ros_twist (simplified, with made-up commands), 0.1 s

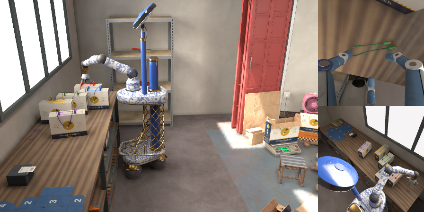R 577 -172 115, 4 -3 -100, 98 -19 4, 82, tips 0 -56 147, 40 23 146, -39 23 146. Base. Camera -55 2855 1039, -5 -93 -36, -100 6 -1

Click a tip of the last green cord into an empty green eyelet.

twist: {linear: {x: 0.025, y: 0.019, z: -0.070}, angular: {x: 0.02, y: 0.06, z: -1.26}}
gripper: {position: 0.063}
thumb: {thumb_x: 0.000, thumb_y: 0.026, thumb_z: 0.000}
index: {index_x: -0.031, index_y: -0.018, index_z: -0.035}
middle: {middle_x: 0.044, middle_y: -0.019, middle_z: -0.047}
cmd_vel: {linear: {x: 0.000, y: 0.000}, angular: {z: 0.00}}
